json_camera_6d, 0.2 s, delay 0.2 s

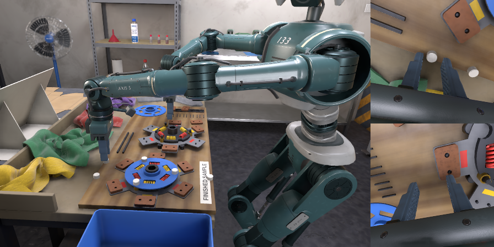R -62 -39 1061, -3 91 40, -4 40 -91, 43. L -247 93 789, -3 92 40, 12 40 -91, 29. Base. Camera 455, 2 -91 -40
{"right": {"position": [-0.062, -0.039, 1.061], "rotation": [0.999, 0.044, -0.021, -0.038, 0.403, -0.915], "gripper": 0.043}, "left": {"position": [-0.247, 0.093, 0.789], "rotation": [0.992, -0.016, 0.121, 0.118, 0.400, -0.909], "gripper": 0.029}, "base": [0.000, 0.000, 0.000]}

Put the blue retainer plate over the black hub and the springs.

{"right": {"position": [-0.131, -0.080, 1.153], "rotation": [0.999, 0.041, -0.035, -0.049, 0.403, -0.914], "gripper": 0.060}, "left": {"position": [-0.247, 0.093, 0.789], "rotation": [0.992, -0.017, 0.121, 0.118, 0.399, -0.909], "gripper": 0.029}, "base": [0.000, 0.000, 0.000]}
